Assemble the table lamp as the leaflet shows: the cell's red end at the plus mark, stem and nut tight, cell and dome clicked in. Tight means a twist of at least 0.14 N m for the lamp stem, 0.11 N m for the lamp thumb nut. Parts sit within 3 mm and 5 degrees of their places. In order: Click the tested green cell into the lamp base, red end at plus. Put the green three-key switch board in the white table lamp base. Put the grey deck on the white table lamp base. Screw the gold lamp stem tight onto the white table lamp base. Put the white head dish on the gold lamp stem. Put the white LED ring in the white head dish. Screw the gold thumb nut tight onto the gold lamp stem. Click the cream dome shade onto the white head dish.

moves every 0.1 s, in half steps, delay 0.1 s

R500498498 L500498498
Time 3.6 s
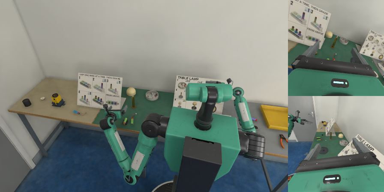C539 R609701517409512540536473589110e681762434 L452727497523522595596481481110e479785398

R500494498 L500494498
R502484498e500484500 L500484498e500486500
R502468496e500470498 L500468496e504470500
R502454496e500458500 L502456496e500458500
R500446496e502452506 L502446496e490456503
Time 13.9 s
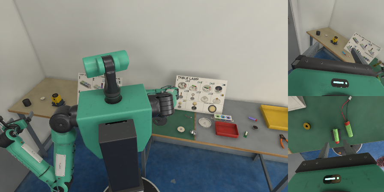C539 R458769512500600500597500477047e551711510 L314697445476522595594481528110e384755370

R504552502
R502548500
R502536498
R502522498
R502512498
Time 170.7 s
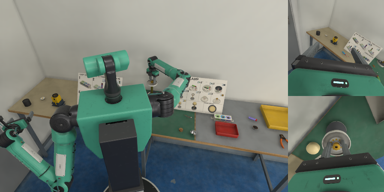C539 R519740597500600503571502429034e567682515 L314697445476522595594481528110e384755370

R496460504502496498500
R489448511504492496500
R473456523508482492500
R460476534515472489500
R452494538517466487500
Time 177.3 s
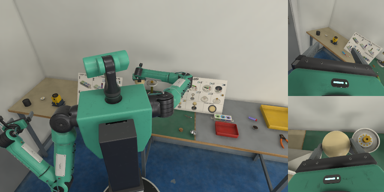C539 R492730592501573568600501498090e571684513 L314697445476522595594481528110e384755370

R556478455502522498500e535486482
R536492470500514498500
R517498485498508500500
hold
R502498498
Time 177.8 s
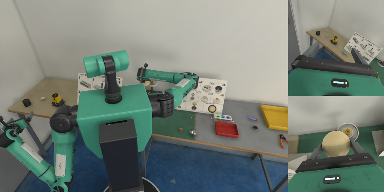C539 R502727584511573567598501483090e580681508 L314697445476522595594481528110e384755370

hold
R502498498
R512498507
R527500519
R548502535
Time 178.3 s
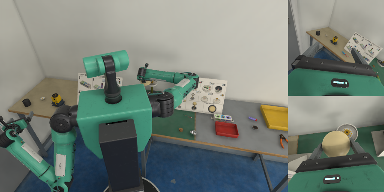C539 R504727585511573567599501483090e581681508 L314697445476522595594481528110e384755370

R564504545
R560510543
R548518533
R527524517
R510528507
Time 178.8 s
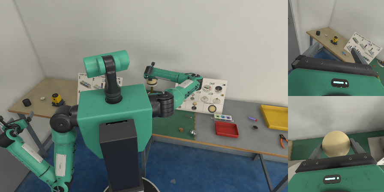C539 R518731596511573567598502483090e586681504 L314697445476522595594481528110e384755370

R500526500
R500524498e494504504
R500520498
R500518498
R500516496
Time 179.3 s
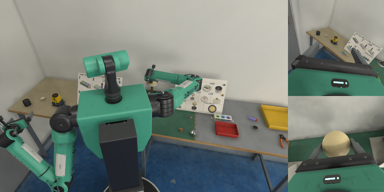C539 R518736596511573568599501483090e585683504 L314697445476522595594481528110e384755370

R500518496
hold
hold
R502512496
R502506496
R502502496
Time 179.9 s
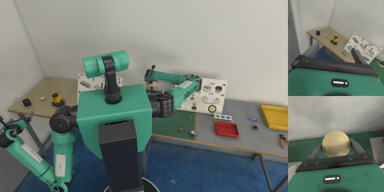C539 R518736596511572568599501483090e585683504 L314697445476522595594481528110e384755370

R502498496
hold
hold
R500496496
R500494496
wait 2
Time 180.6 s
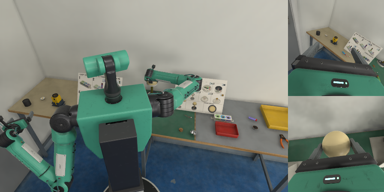C539 R518736596510573567599502483090e585683504 L314697445476522595594481528110e384755370

R500496496500500500520
R500498496
hold
hold
R500500500
hold
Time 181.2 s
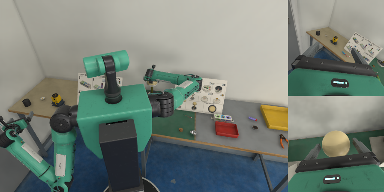C539 R518736596510573567599502483110e585683504 L314697445476522595594481528110e384755370

hold
hold
R501488490
R499474482
R496454470
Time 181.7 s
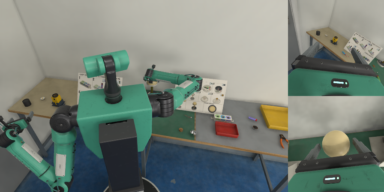C539 R518734594510573567599502483110e586682503 L314697445476522595594481528110e384755370

R494438458
R493426446
R491424437e518468491
R491428437
R491438443
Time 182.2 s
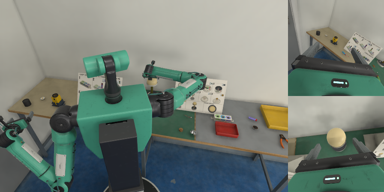C539 R516718582510573567599502483110e591677501 L314697445476522595594481528110e384755370

R494456458
R495472472
R499488486
hold
hold
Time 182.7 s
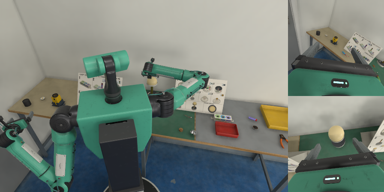C539 R514710574510573567598502483110e593673499 L314697445476522595594481528110e384755370

hold
R500498496
hold
hold
hold
hold
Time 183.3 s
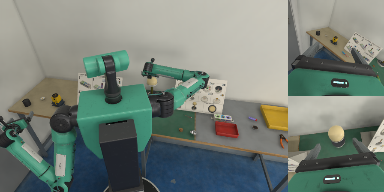C539 R514710574510573567598502483110e593673499 L314697445476522595594481528110e384755370

hold
hold
hold
hold
hold
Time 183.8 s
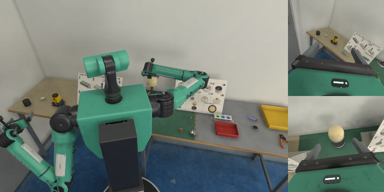C539 R514710574510573567598502483110e593673499 L314697445476522595594481528110e384755370

done
